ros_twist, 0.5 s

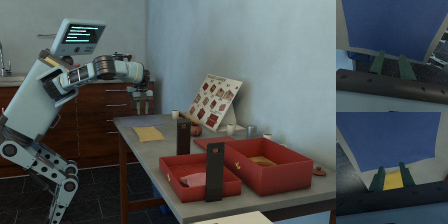R 542 -253 78, 1 0 -100, 100 0 1, 34. L 541 -65 76, 0 1 -100, -100 -1 0, 34. Base. Camera 174 -1990 479, 28 93 -22, 96 -28 1

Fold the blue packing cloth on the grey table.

right_twist: {linear: {x: 0.011, y: 0.004, z: -0.096}, angular: {x: 0.00, y: 0.00, z: 0.00}}
right_gripper: {position: 0.034}
left_twist: {linear: {x: 0.010, y: 0.001, z: -0.095}, angular: {x: 0.00, y: 0.00, z: 0.00}}
left_gripper: {position: 0.034}
cmd_vel: {linear: {x: 0.000, y: 0.001}, angular: {z: 0.000}}
